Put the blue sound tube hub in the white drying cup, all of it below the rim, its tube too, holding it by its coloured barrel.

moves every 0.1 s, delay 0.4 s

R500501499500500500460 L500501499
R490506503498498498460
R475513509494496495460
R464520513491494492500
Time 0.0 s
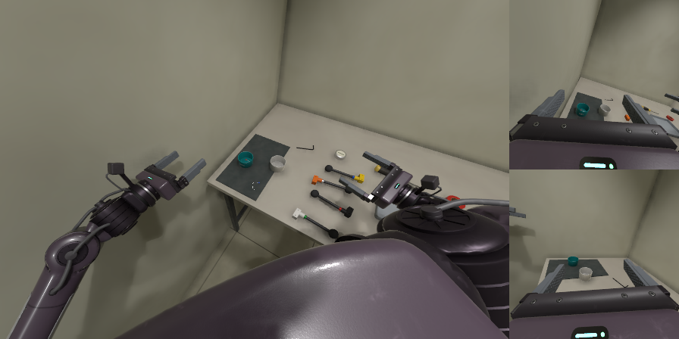C552 R576602334436507576573475564110e621526260 L453593335550507586584475452110e400610205

R458524514489493491460
R456526515488492490460
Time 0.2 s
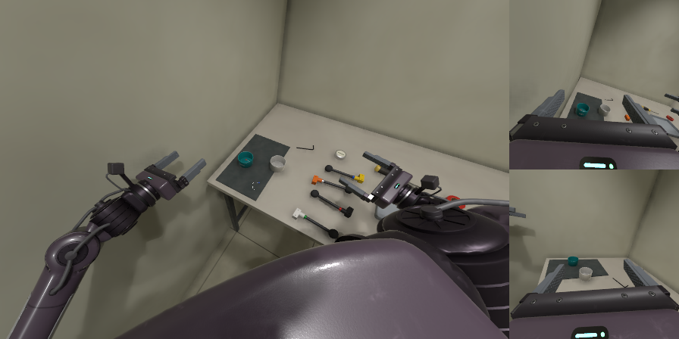C552 R575603335435508576572475564110e621526260 L453593335550507586584475452110e400610205

R456526515488492490460
R458526515489493490464
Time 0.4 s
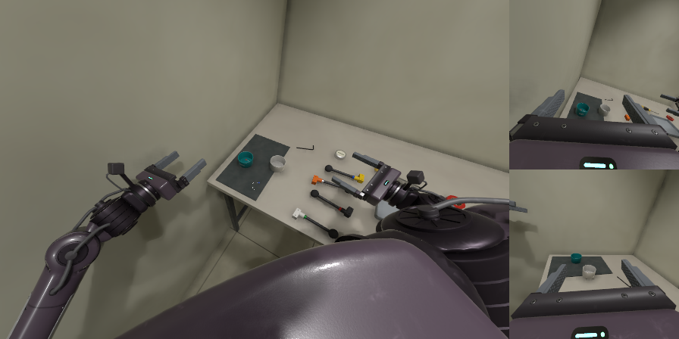C552 R568606337433515573569475568095e620525263 L453593335550507586585475453110e400610205

R458527514489493490500
R459528514488492490500
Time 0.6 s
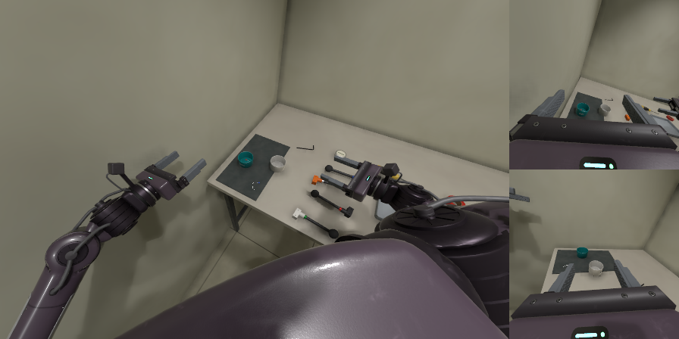C552 R559612341430525567563477574066e620525266 L453593335550507586585475453110e400610205

R460529514488492490500
R461530514489493490500
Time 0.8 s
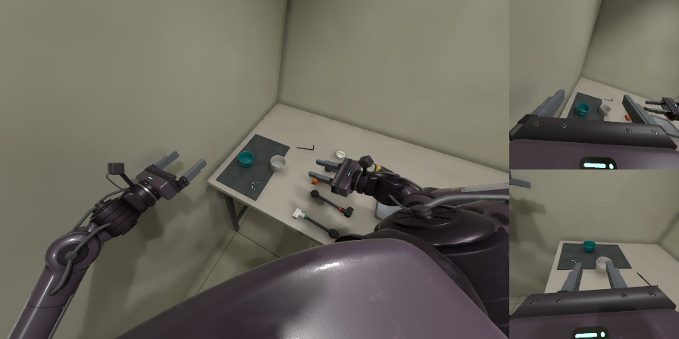C552 R549618345429536560557479580037e620526270 L453593335550507586585475453110e400610205

R462531513489493490500
R464532511489493490500
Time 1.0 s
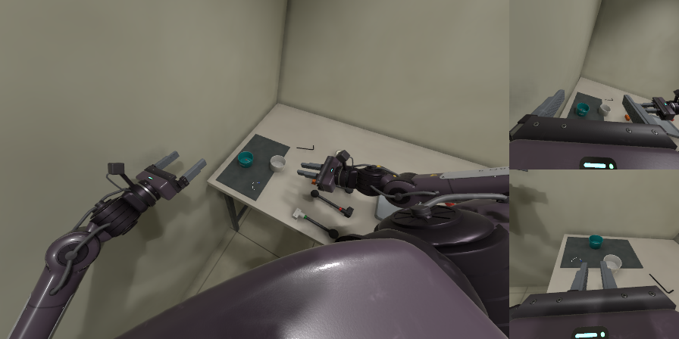C552 R539624348428546552550482585023e621531275 L453593335550507586585475453110e400610205

R468533510490493491500
R475531507491494492500
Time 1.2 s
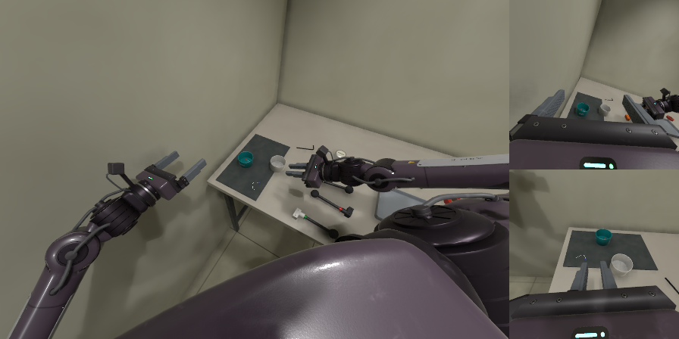C552 R530630352429556543544486589023e621538281 L453593335550507586585475453110e400610205

R482528504492495493500
R490519502495497495500
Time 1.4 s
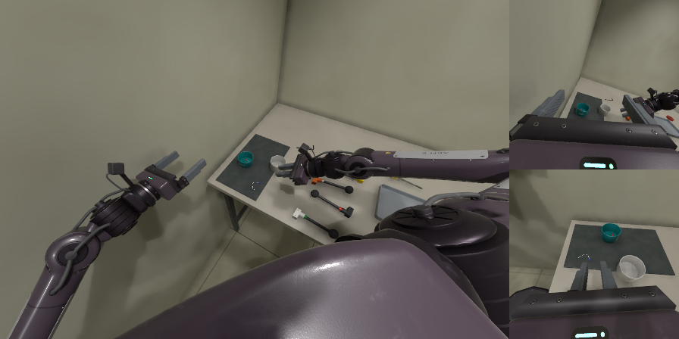C552 R522637355431564535538491592023e619549289 L453593335550507586585475453110e400610205

R496508500
hold
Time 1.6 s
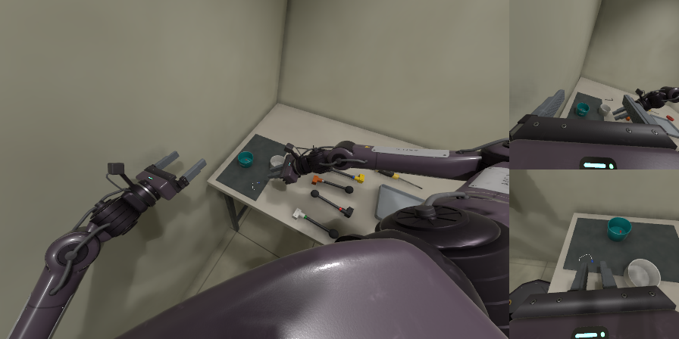C552 R515644357434570526533496594023e615559296 L453593335550507586585475453110e400610205

R501501498500500500500
hold
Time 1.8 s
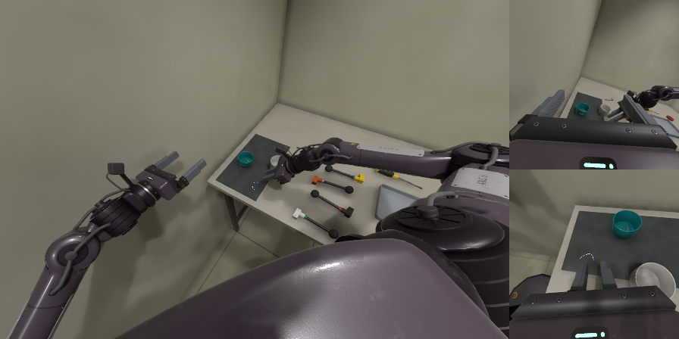C552 R512649358436574521530499595023e611567301 L453593335550507586585475453110e400610205

hold
hold
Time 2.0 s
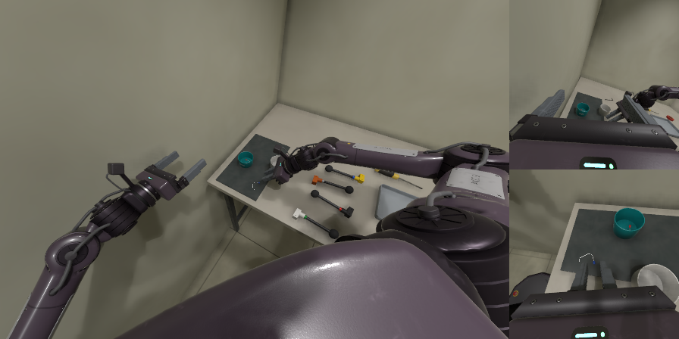C552 R511651358437576519529500596023e609569303 L453593335550507586584475453110e400610205

hold
R500501498
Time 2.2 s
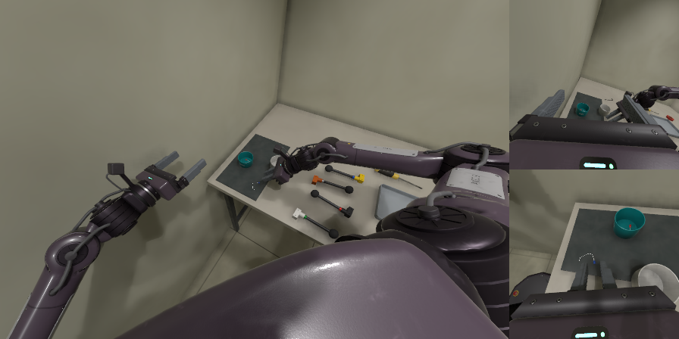C552 R511651358437576519529500596023e609569303 L453593335550507586584475453110e400610205

L500500499
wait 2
R493511501e493505507
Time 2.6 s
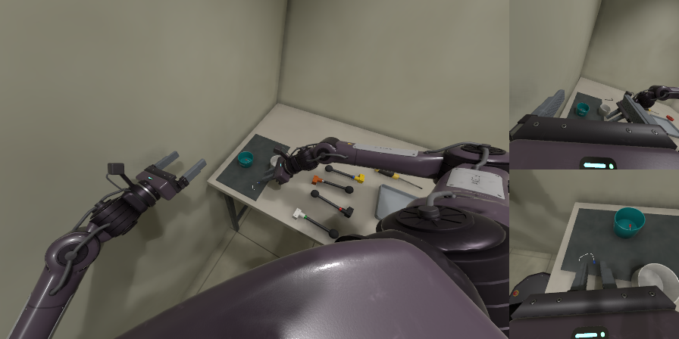C552 R511651358437576519529500596023e609569303 L453593335550507586584475453110e400610205

R485521503500501500500
R484523504
R489522502500501500500
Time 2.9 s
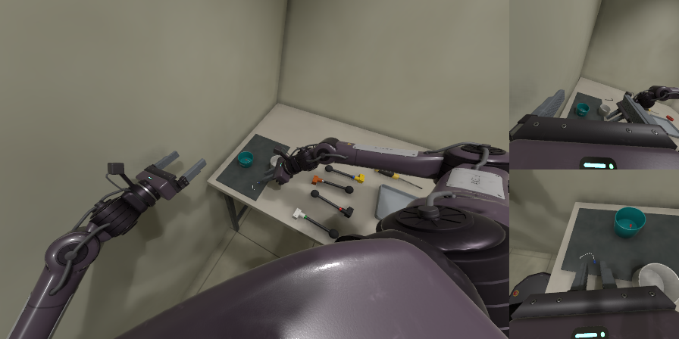C552 R511651358437576519529500596023e609569303 L453593335550507586584475453110e400610205

R493517501
R496513500
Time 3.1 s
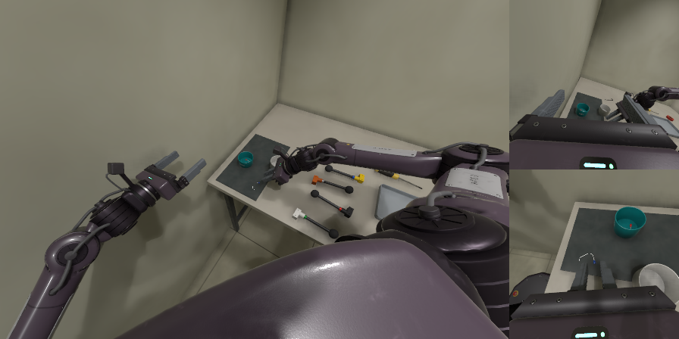C552 R510653358437576519529500596023e608570304 L453593335550507586584475452110e400610205

R498508500
hold
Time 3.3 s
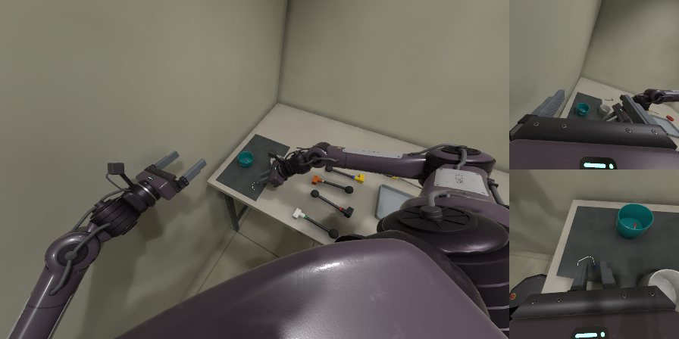C552 R506658359437576519530500596023e605574306 L453593335550507586584475453110e400610205

hold
R500501499500500500497
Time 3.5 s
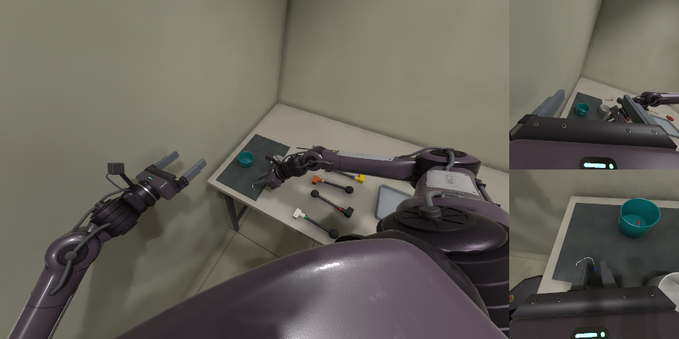C552 R504662360437575520530500595023e603576307 L453593335550507586584475453110e400610205

hold
hold
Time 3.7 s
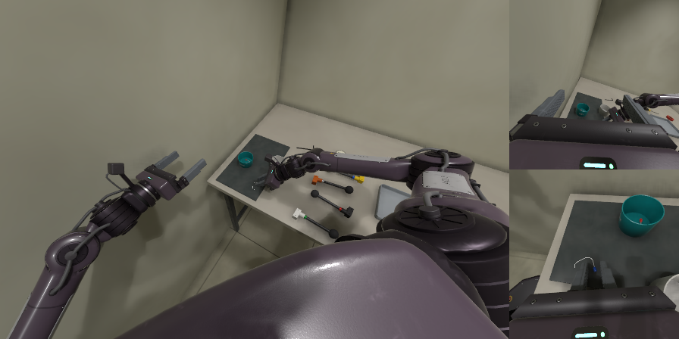C552 R504664360437575520530500595023e602577307 L453593335550507586584475453110e400610205

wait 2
R500501499500500500497
hold
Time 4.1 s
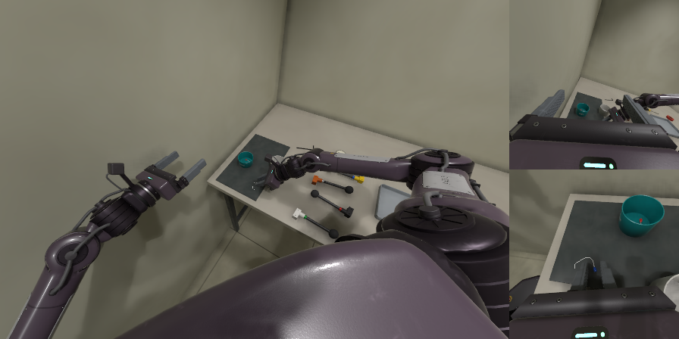C552 R504664360437575520530500595023e602577307 L453593335550507586584475453110e400610205

R500501499500500500497
hold
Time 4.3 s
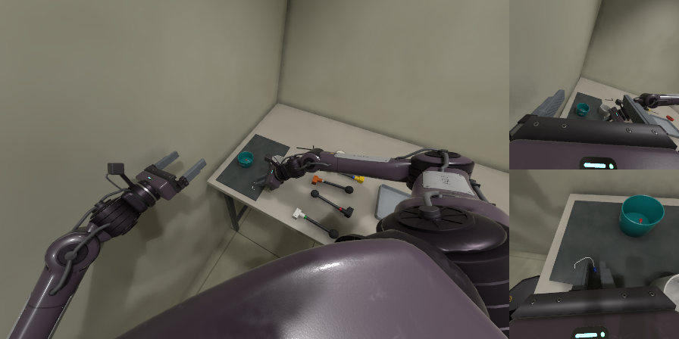C552 R504664360437575520530500595020e602577307 L453593335550507586584475453110e400610205

R499501499500500500497
hold
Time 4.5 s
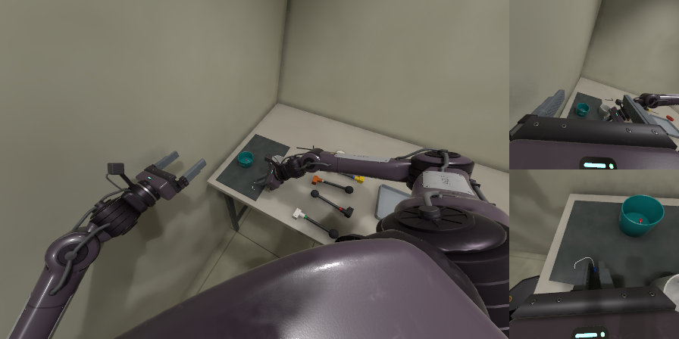C552 R504664360437575520530500595017e602577307 L453593335550507586584475453110e400610205

R499501499500500500497
hold
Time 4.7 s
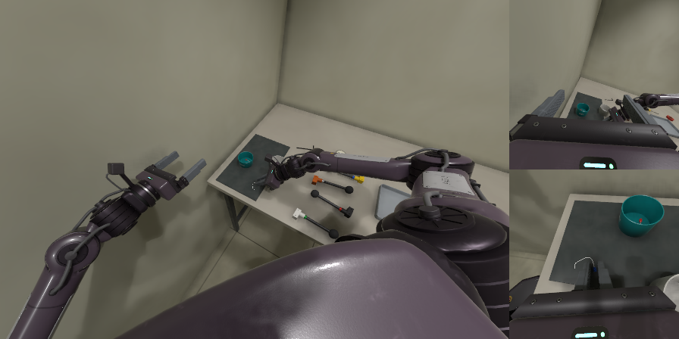C552 R504664360437575520530500595014e602577307 L453593335550507586584475453110e400610205

R500501500500500500497
hold
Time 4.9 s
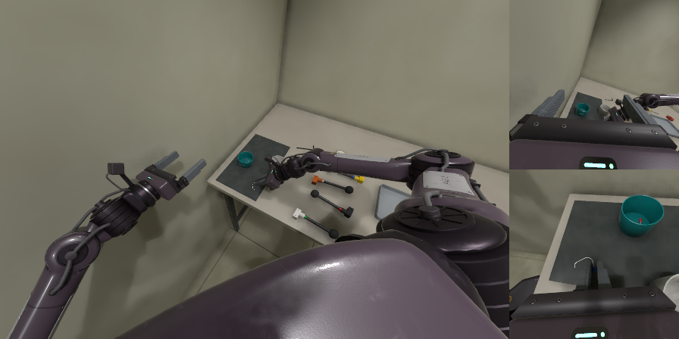C552 R504664360437575520530500595011e602577307 L453593335550507586584475453110e400610205

hold
R500499499
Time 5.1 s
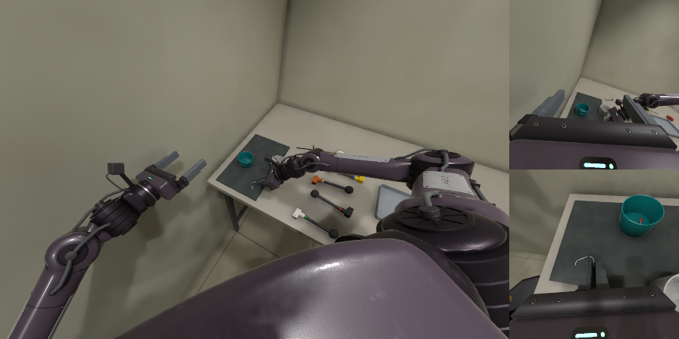C552 R504664360438576520530500595006e602577307 L453593335550507586584475453110e400610205

R501490500
R503478502501501498507
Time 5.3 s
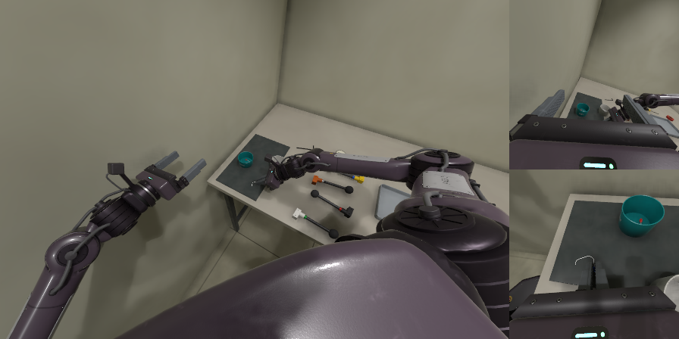C552 R504664360438576520530500595005e602577307 L453593335550507586584475453110e400610205

R507471506501502496500
R513468511501502494500
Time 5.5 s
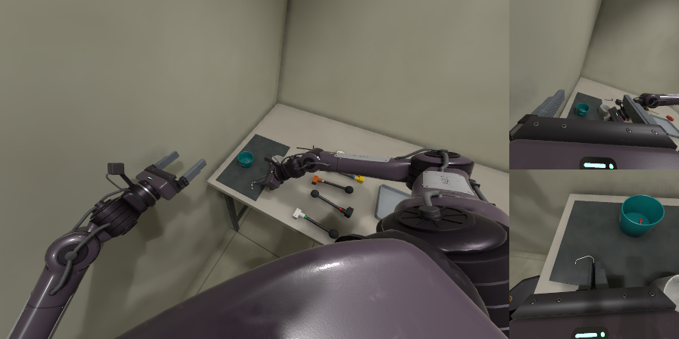C552 R504664360438576520530500595005e602577307 L453593335550507586584475453110e400610205

R521471517501502492500
R528476524502503491500
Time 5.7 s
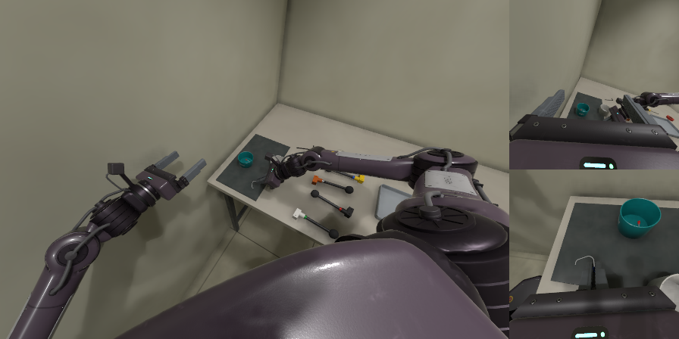C552 R504661360438576520531500595005e603576307 L453593335550507586584475453110e400610205

R533484528502503491500
R535491529502503491500
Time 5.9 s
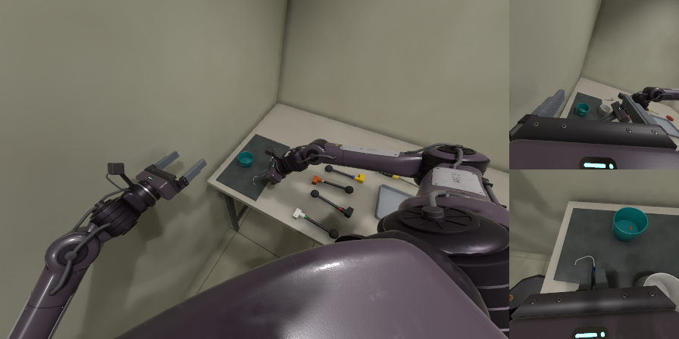C552 R506654362441578522532498595005e604573307 L453593335550507586584475452110e400610205

R534499527501503491500
R530504524501503492500
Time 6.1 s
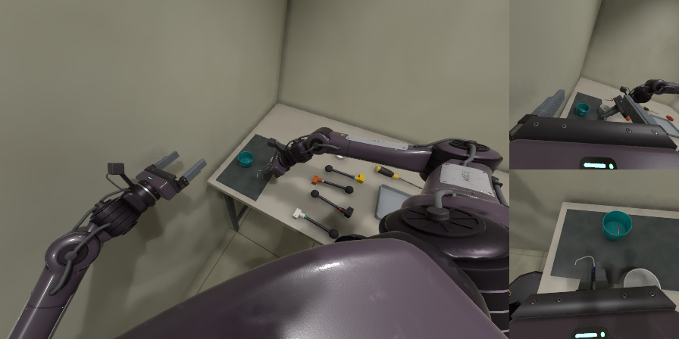C552 R512648367447581524534495594005e606570307 L453593335550507586584475452110e400610205

R524508520502503494500
R518510514501502495500
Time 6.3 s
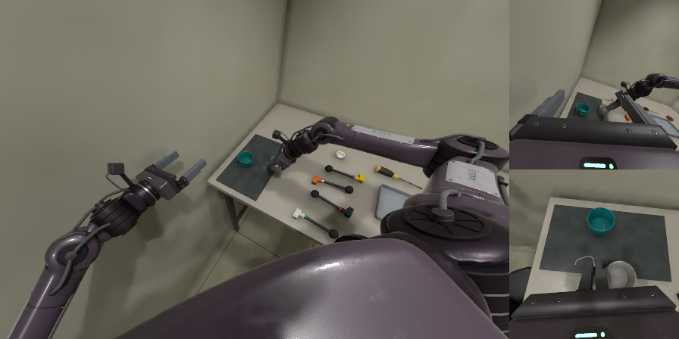C552 R519644373453584526535491593005e606567307 L453593335550507586584475452110e400610205

R510507507
R503502502
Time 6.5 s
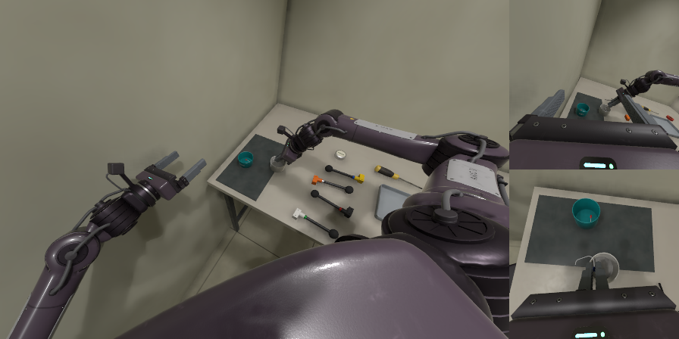C552 R527644379459587528537488592005e606567308 L453593335550507586584475453110e400610205

R500500499501500500500
hold
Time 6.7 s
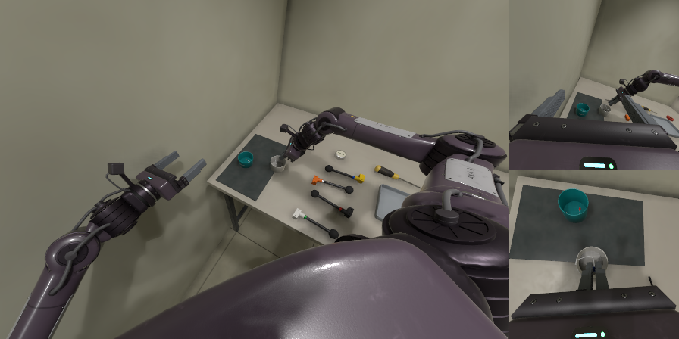C552 R532647383464588529538485591005e605567308 L453593335550507586584475453110e400610205

hold
R496509500
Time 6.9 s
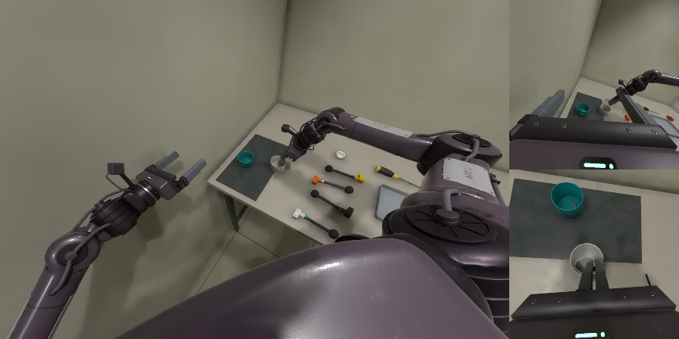C552 R533648385465589529538485591005e604568309 L453593335550507586584475453110e400610205

R493518501
R492521501
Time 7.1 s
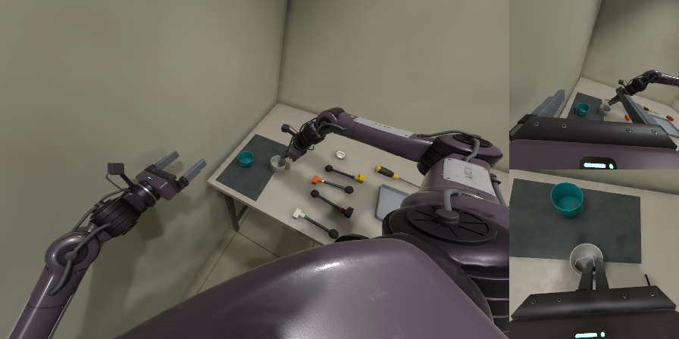C552 R533647385465589530538484591005e604567309 L453593335550507586584475453110e400610205

R493521501
R493518501
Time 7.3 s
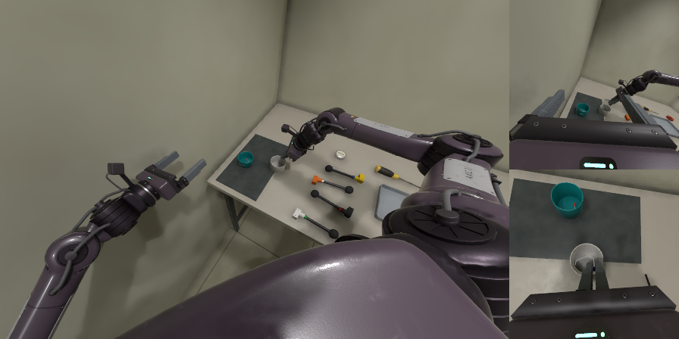C552 R533648385465589530538484591005e604567309 L453593335550507586584475453110e400610205

R494516500
R495513500
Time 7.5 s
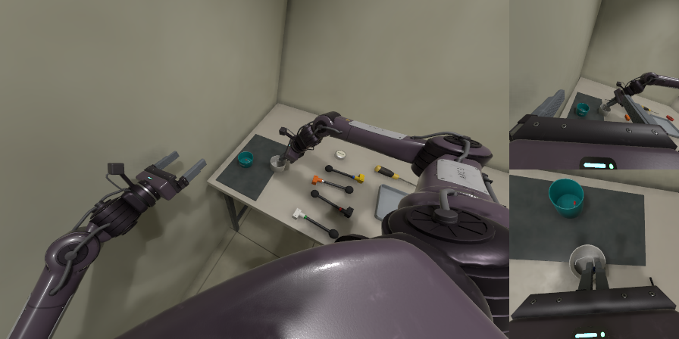C552 R531652385465589530538484591005e603569310 L453593335550507586584475453110e400610205

R497509500
R499505499
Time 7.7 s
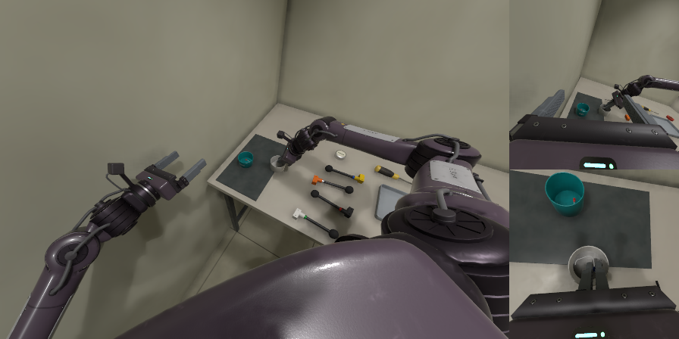C552 R530657386465589530538484591005e601572311 L453593335550507586584475453110e400610205

R500502499
hold
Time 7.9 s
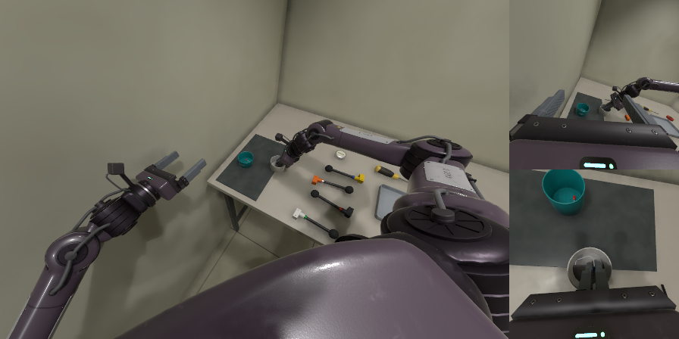C552 R528660386465589530538484591005e599573312 L453593335550507586584475453110e400610205

hold
hold
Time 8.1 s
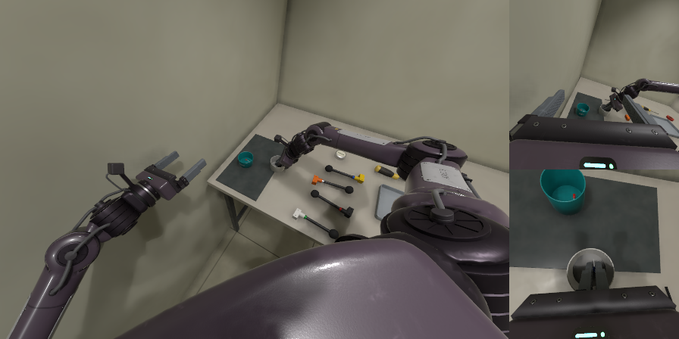C552 R528662386465589530538484591005e598574312 L453593335550507586584475453110e400610205

hold
R500499500
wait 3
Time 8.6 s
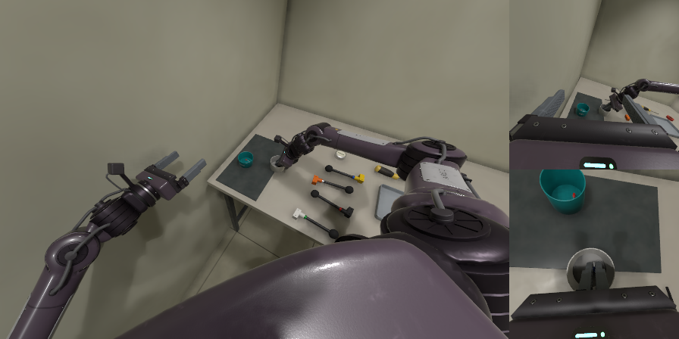C552 R528662386465589530538484591005e598575312 L453593335550507586584475453110e400610205

R500500499500500500510
R500500499500500500505
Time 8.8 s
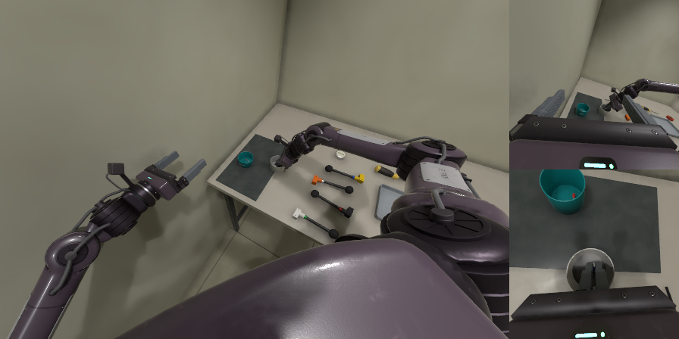C552 R528662386465589530538484591005e598575312 L453593335550507586584475453110e400610205

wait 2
R499495498
R498484496
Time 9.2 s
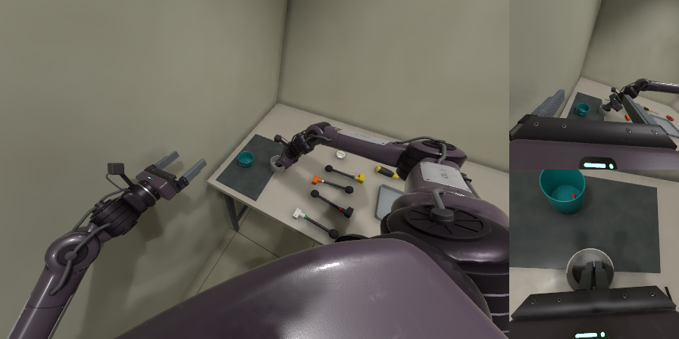C552 R528662386465589530538484591005e598575312 L453593335550507586584475453110e400610205

R500473495
R502466493
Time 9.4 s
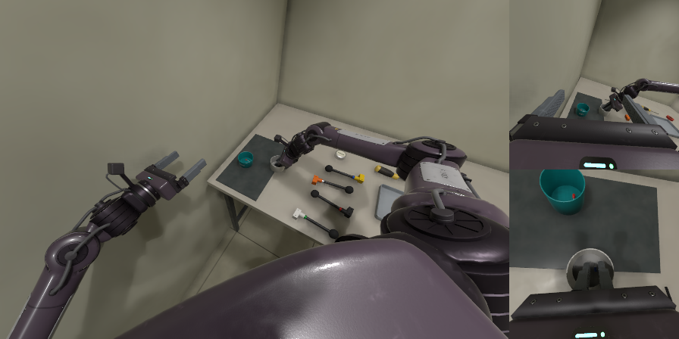C552 R528662386465589530538484591012e598575312 L453593335550507586584475453110e400610205

R508461493
R517460492
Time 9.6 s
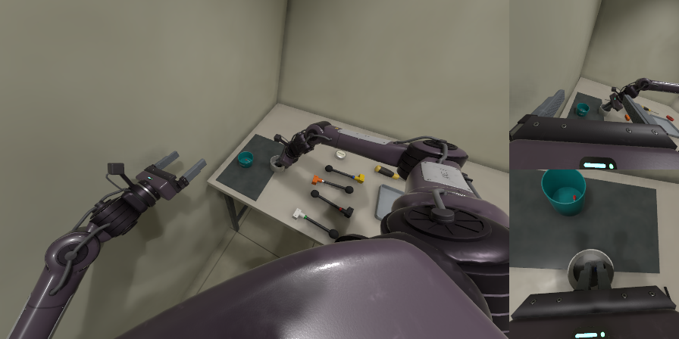C552 R527660386465589530538484591010e598574312 L453593335550507586584475453110e400610204

R523462492
R525469493
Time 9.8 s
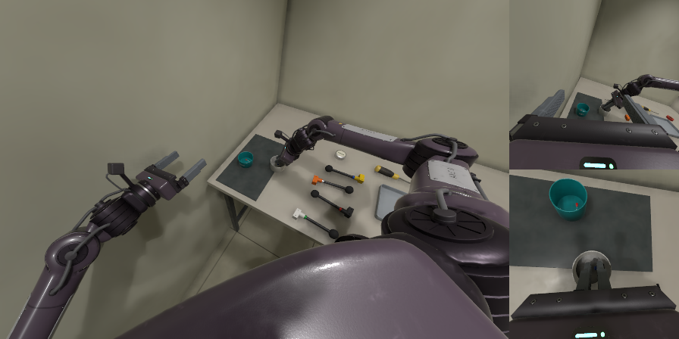C552 R528653385465589530538484591010e600572311 L453593335550507586584475452110e400610205

R519479496
R509491498
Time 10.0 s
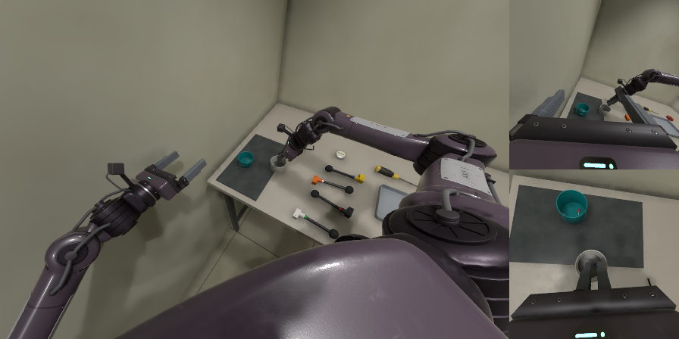C552 R530644383465589530538484591010e603568310 L453593335550507586584475452110e400610205

hold
hold
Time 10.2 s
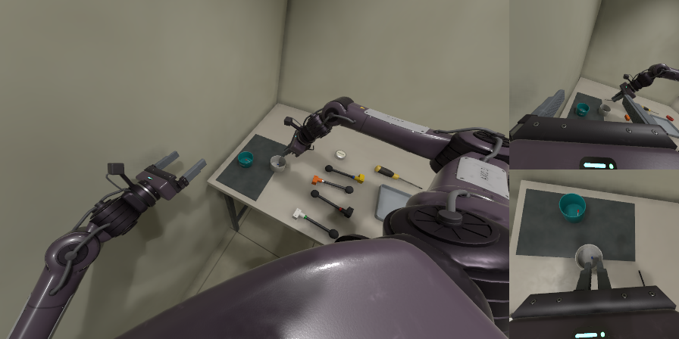C552 R535635382465589530538484591010e607564307 L453593335550507586584475452110e400610205

hold
hold
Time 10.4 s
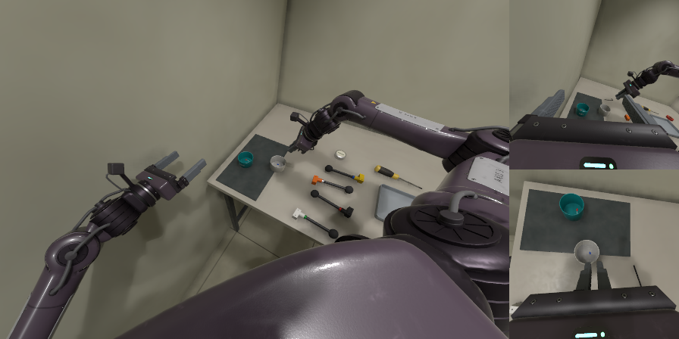C552 R539632381465589530538484591010e610561304 L453593335550507586584475452110e400610205

hold
R500501499
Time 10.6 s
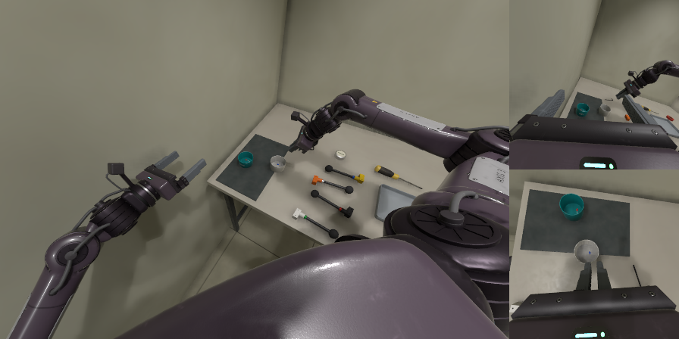C552 R539632381465589530538484591010e610560304 L453593335550507586584475453110e400610205

hold
R501501498
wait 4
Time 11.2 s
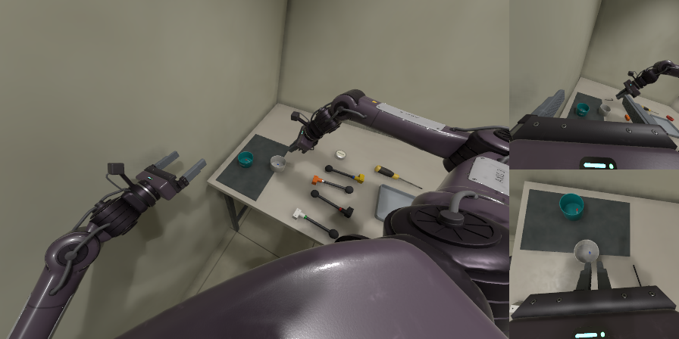C552 R539632381465589530538484591010e610561304 L453593335550507586584475453110e400610205

hold
hold
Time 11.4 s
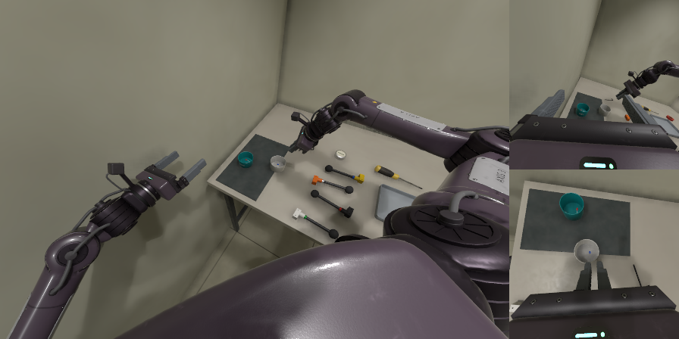C552 R539632381465589530538484591010e610560304 L453593335550507586584475453110e400610205

hold
hold
